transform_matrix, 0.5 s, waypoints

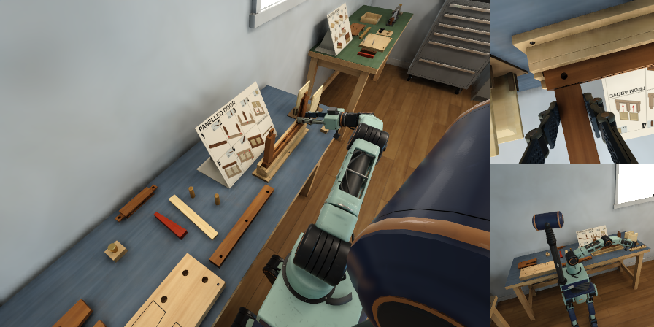R 347 -680 118, 94 -3 -35, 2 100 -1, 39. Base. Camera 67 281 835, 36 -56 -74, -83 -55 1
matrix: -0.350 0.024 0.936 0.347 -0.005 1.000 -0.027 -0.680 -0.937 -0.014 -0.350 0.118; gripper: 0.039
base: 0.000 0.000 0.000

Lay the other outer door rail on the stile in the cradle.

matrix: -0.345 0.024 0.938 0.347 -0.006 1.000 -0.028 -0.680 -0.939 -0.015 -0.345 0.114; gripper: 0.054
